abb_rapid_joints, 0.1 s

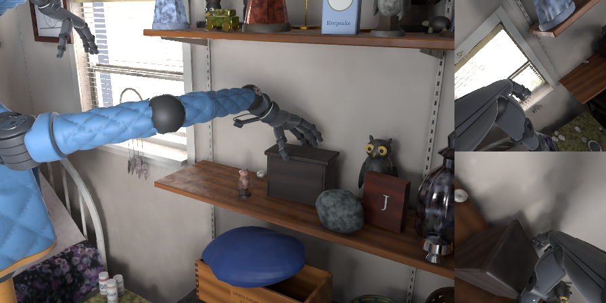R joints 107 51 -116 53 -114 50 -171, 643 -626 144, -1 -56 -83, 99 -9 5, 96, tips 17 -22 117, 30 112 120, 6 114 121, -19 113 118. L joints 141 11 -84 88 104 -99 78, 366 -14 422, 0 0 -100, -100 0 0, 96, tips 17 13 122, 29 -106 123, 6 -107 125, -18 -107 121. Torso joints 663. Camera -473 -1193 563, 76 57 -32, 59 -81 -2
T_ROB_R: MoveAbsJ [107.2,51.3,-116.2,53.2,-114.0,50.0,-170.7], vmax, fine, tool0;
T_ROB_R: g_MoveTo 96.0;
T_ROB_R: Set_thumb [16.8,-22.3,117.3];
T_ROB_R: Set_index [29.8,112.3,120.3];
T_ROB_R: Set_middle [5.6,113.8,121.3];
T_ROB_R: Set_ring [-18.6,113.2,117.6];
T_ROB_L: MoveAbsJ [141.4,11.5,-83.9,88.0,103.8,-99.2,78.4], vmax, fine, tool0;
T_ROB_L: g_MoveTo 96.0;
T_ROB_L: Set_thumb [16.8,12.6,122.0];
T_ROB_L: Set_index [29.1,-105.9,123.5];
T_ROB_L: Set_middle [5.6,-106.9,124.6];
T_ROB_L: Set_ring [-18.0,-107.0,121.0];
Set_torso [663.1];

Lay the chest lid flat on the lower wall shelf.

T_ROB_R: MoveAbsJ [106.5,51.2,-117.1,53.2,-114.3,48.7,-169.4], vmax, fine, tool0;
T_ROB_R: Set_thumb [16.8,-19.3,118.3];
T_ROB_R: Set_index [29.9,112.5,120.4];
T_ROB_R: Set_middle [5.6,113.4,122.0];
T_ROB_R: Set_ring [-19.0,113.1,117.8];
